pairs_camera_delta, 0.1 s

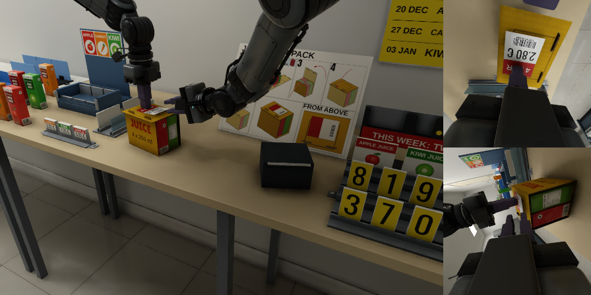R -138 -115 892, -75 -1 66, 23 93 28, 15. L -226 -129 965, -1 89 46, -62 36 -70, 0. Base. Camera 458, 1 -89 -46

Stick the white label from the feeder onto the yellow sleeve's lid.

R: position x=+30 y=-18 z=-37 rotation rx=-0.1 ry=-0.1 rz=+0.1 grip=+25 | L: position x=+1 y=+0 z=-2 rotation rx=-0.1 ry=+0.0 rz=+0.0 | base forward=+0 left=+0 turn_left=+0.0
